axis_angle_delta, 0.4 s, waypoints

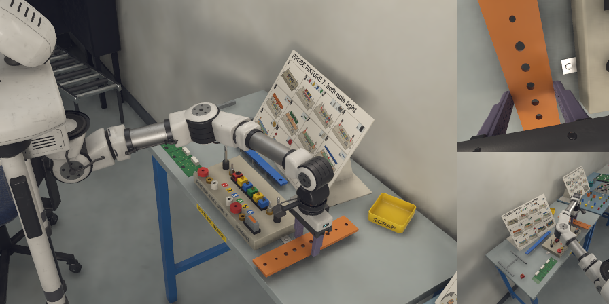R 738 -393 36, 0 0 -100, -17 99 0, 58. Base. Camera 178 -1259 1097, 30 74 -61, 93 -37 0

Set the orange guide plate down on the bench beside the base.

position: -0.1 0.1 -2.2; rotation: -0.92 0.39 -0.07 0.5; gripper: 7.0
